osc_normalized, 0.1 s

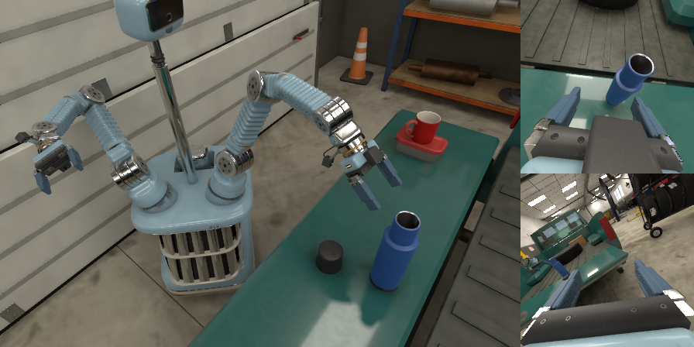R 319 -263 236, 87 49 -7, 45 -83 -32, 94. L 509 575 239, 57 48 -67, 65 -76 1, 94. Camera 1011 262 815, -73 3 -68, 9 99 -6

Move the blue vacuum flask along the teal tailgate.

[0.000, 0.000, 0.000, 0.000, 0.000, 0.000, -1.00, 0.082, -0.034, 0.022, 0.010, -0.003, -0.039, -1.00]
